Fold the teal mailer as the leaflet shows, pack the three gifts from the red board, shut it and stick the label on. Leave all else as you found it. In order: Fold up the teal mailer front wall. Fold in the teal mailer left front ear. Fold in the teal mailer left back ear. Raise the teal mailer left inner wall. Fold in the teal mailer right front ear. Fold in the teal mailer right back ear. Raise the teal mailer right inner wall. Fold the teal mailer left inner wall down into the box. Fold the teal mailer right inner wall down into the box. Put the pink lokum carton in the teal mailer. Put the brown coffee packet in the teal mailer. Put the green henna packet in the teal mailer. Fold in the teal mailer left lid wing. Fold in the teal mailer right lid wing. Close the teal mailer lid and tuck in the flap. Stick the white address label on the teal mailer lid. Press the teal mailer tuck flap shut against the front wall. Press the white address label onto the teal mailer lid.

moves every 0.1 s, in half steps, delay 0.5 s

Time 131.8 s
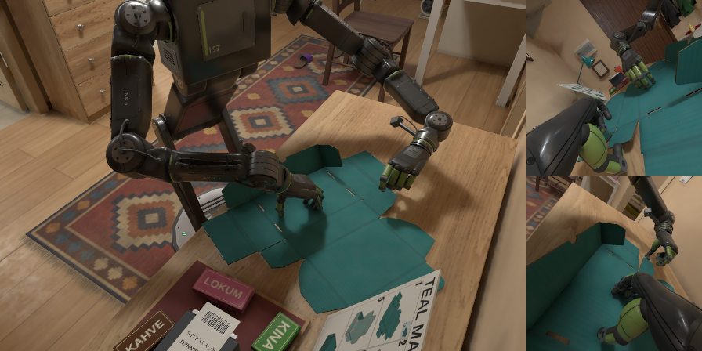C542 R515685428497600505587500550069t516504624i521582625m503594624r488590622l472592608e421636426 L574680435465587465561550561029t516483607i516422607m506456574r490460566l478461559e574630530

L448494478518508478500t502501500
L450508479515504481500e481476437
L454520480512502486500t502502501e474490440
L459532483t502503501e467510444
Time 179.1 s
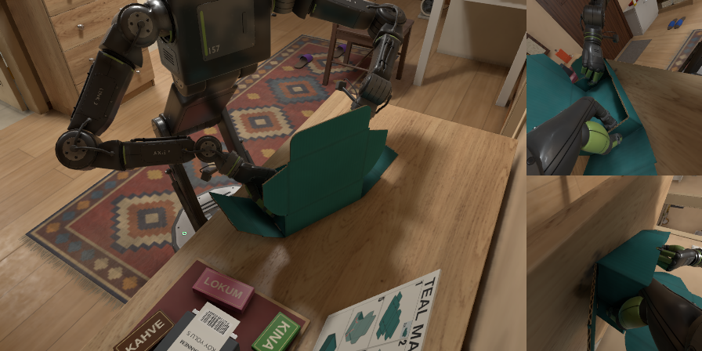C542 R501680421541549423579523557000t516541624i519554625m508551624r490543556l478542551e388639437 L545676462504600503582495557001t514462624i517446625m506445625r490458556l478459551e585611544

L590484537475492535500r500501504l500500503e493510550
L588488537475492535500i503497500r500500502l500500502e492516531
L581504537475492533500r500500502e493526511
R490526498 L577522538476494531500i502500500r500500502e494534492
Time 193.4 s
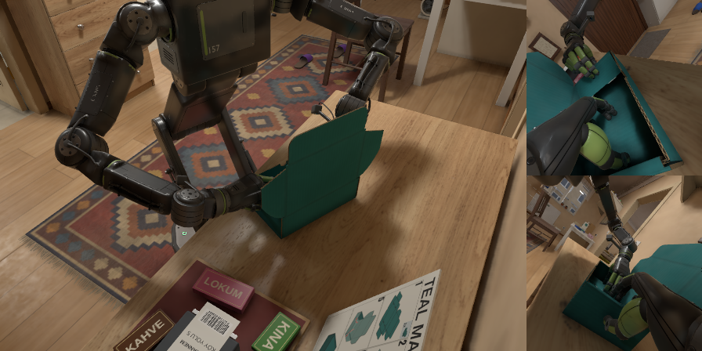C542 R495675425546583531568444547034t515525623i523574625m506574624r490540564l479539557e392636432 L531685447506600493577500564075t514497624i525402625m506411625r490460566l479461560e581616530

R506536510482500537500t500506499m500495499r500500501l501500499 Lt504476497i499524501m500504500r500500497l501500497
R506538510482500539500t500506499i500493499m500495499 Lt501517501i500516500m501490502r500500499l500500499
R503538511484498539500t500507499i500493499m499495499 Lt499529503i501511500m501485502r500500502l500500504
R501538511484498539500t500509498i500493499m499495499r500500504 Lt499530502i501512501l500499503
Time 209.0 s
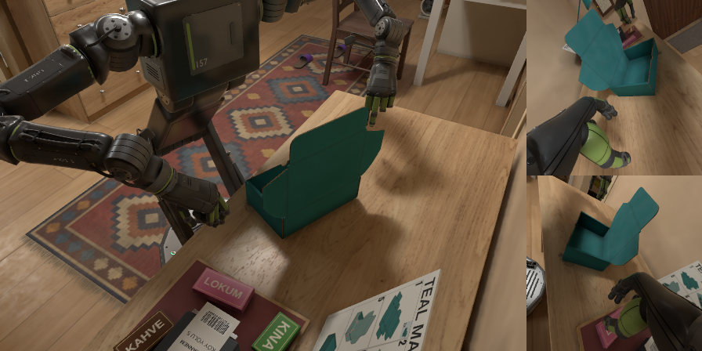C542 R464654390499600500599501516030t515525624i524569626m506569625r490540566l479539559e366600403 L572655489500600499527501596069t515495625i524411626m507411626r490460565l479461559e561588584

R505506489500478500500t500489500i500511500m500511500 L498502501
R511510474500458500500t500477500i500523500m500523500
R514510469500450500500t500477501i500522500m500522500 L498502500
R514510469500448500500t500485500
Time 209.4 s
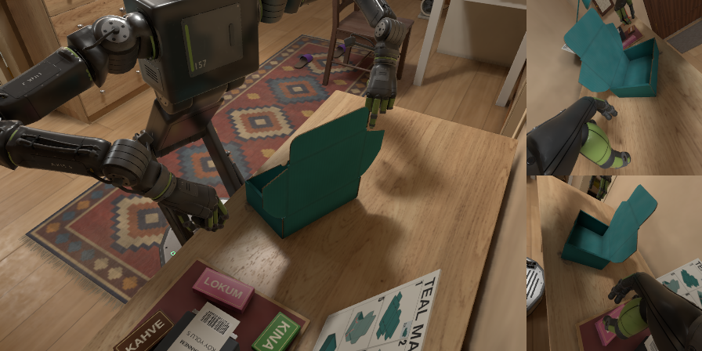C542 R464655389499600501599501516030t515525624i524569626m506569625r490540566l479539559e366600403 L571655487500600500528500596069t515495625i524411626m507411626r490460565l479461559e561588584

R514508470500448498500
R513508472498450500500
R513510472498450500500
R514510470498450500500
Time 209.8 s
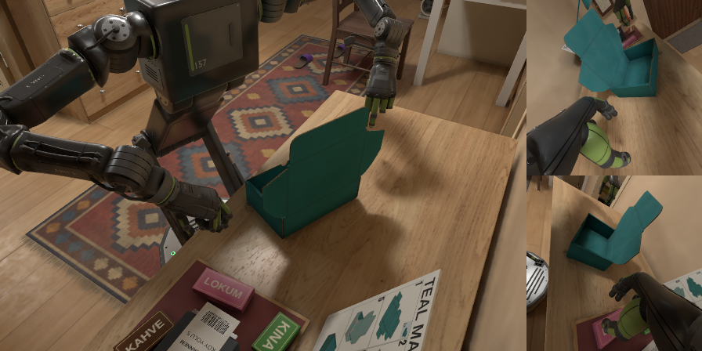C542 R465655386499600500595501531050t515515624i524579626m506580626r490540566l479539559e370603400 L571655487500600499528500596069t515495625i524411626m507411626r490460565l479461559e561588584

R514510469500448500500
R511510472500452500500
R506506485498470500500
hold
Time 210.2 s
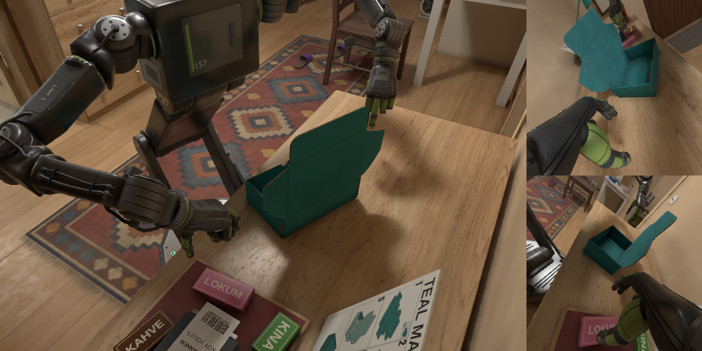C542 R469657379499600500577500564078t515500624i524593626m506593625r490540566l479539559e383608395 L571655487500600500528500596069t515495625i524411626m507411626r490460565l479461559e561588583

hold
hold
R496542501500502500500
R496582501500504500500e538528504
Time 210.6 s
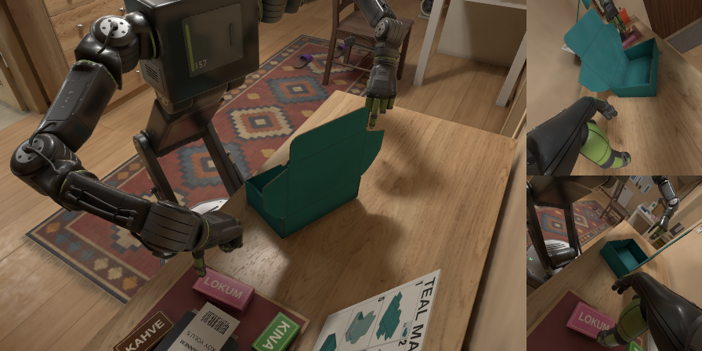C542 R472659372500600501548499588078t515500624i524593626m506593625r490540566l479539559e399611391 L571655487500600500528500596069t515495625i524411626m507411626r490460565l479461559e561588584

R495596503e540532506
R495584503
R495568503
R497550503
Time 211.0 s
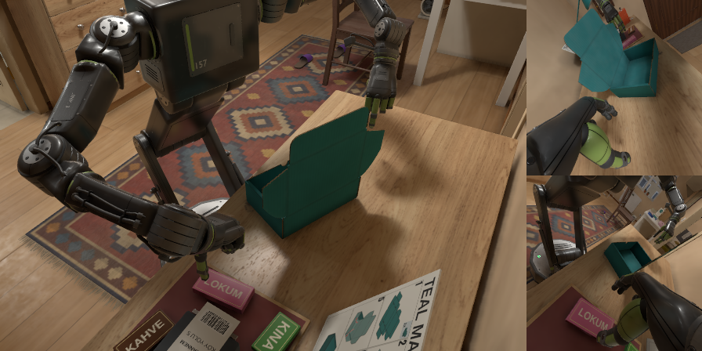C542 R472659372500600500543500590078t515500624i524593626m506593625r490540566l479539559e401611390 L571655487500600499528501596069t515495625i524411626m507411626r490460565l479461559e561588584

R497528503
hold
hold
Rt500506500i500496500m500494500
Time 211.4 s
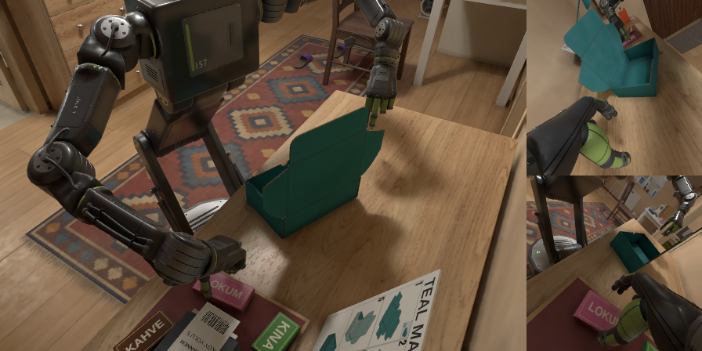C542 R472677371500600500545500589078t515500624i524593626m506593625r490540566l479539559e402617392 L571655487500600500528500596069t515495625i524411626m507411626r490460565l479461559e561588584

Rt500512500i500490500m500488500
Rt500512500i500490500m500488500
Rt500499500i500490500m500488500
Ri500490500m500500499
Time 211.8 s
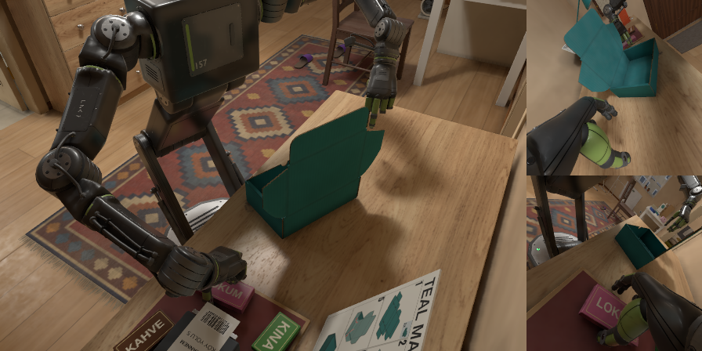C542 R472684371500600500545500589078t515500624i524593626m506593625r490540566l479539559e404620393 L571655487500600500528500596069t515495625i524411626m507411626r490460565l479461559e561588584

Rt500503500i500500499m500498499
Rt500511500i500499500m500497499r500500497l500501498
Rt500514499i499497499m500495499l501500497
Rr500500497l501501497
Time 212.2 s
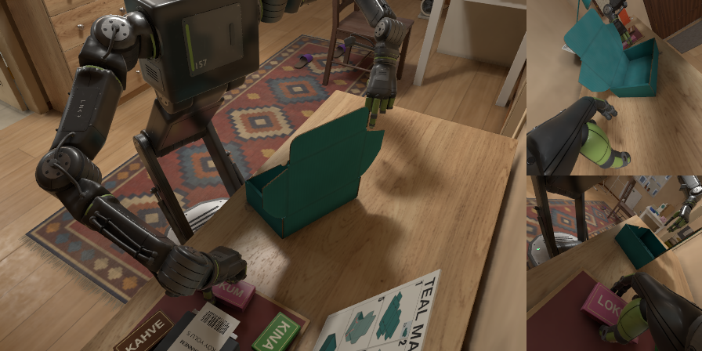C542 R472684371500600500545500589059t515510624i524583626m506584626r490540566l479539559e404620393 L571655487500600500528500596069t515495625i524411626m507411626r490460565l479461559e561588584

Rt500511499i499492499m500493499r500500497l501501497
Rm500492499r500500497
Rr500500497l500500498
Ri500494500r500500497l500500498
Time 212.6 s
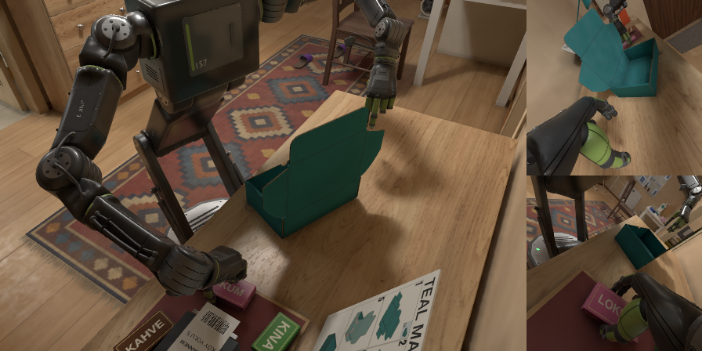C542 R472684371500600500545500589056t515511625i524583626m506582625r490540565l479539558e404620393 L571655487500600500528500596069t515495625i524411626m507411626r490460565l479461559e561588584

Rm500494499l500500498
Rr500501497l500501498
R497496503
R497466503
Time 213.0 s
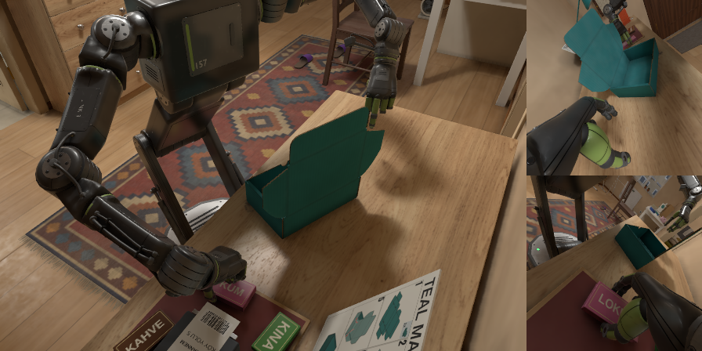C542 R472684371500600500545500589054t515513624i523582625m506581625r490540561l479540555e404620393 L571655487500600499528501596069t515495625i524411626m507411626r490460565l479461559e561588584

R497430503
R497400505500502500500r499501499l500501499 L497500503
R496392516500506500500e506462485
R490414547500514500500e479472495
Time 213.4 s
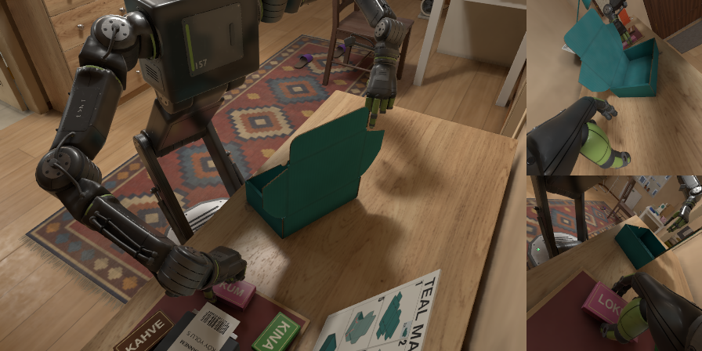C542 R472683371500600500545500589053t515513624i524581625m506581625r490540558l479540552e404620393 L571655487500600500528500596069t515495625i524411626m507411626r490460565l479461559e561588584

R485446583500520500500r500502499e457486506
R479476606500522498500
R481494615500522498500
R486502618502524499500
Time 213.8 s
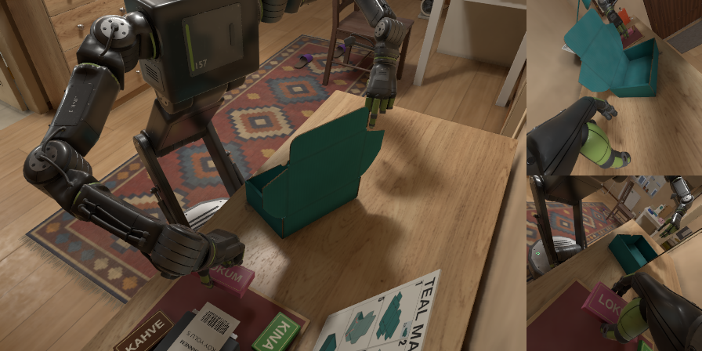C542 R472667372500600500546500589053t515513624i524581625m506581625r490541557l478541551e401615392 L571655487500600500528500596069t515495625i524411626m507411626r490460565l479461559e561588584

R499504615502524499500
R534506600500522498500
R570508582500522498500
R592508569502522500500e597540475
